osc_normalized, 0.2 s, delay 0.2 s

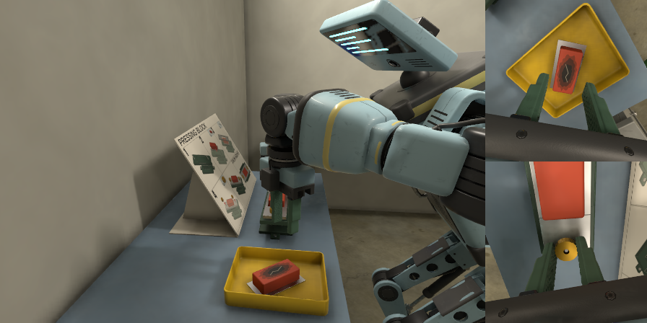R 488 64 892, 0 0 -100, 98 21 0, 25. L 440 378 935, 1 0 -100, -67 75 0, 42. Base. Camera 387 916 1229, 23 -93 -30, -97 -23 -3

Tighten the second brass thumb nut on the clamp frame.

[0.000, 0.002, 0.000, -0.006, 0.001, -0.676, 0.66, 0.000, 0.000, 0.000, 0.000, 0.000, 0.000, 0.23, 0.000, 0.000, 0.000]
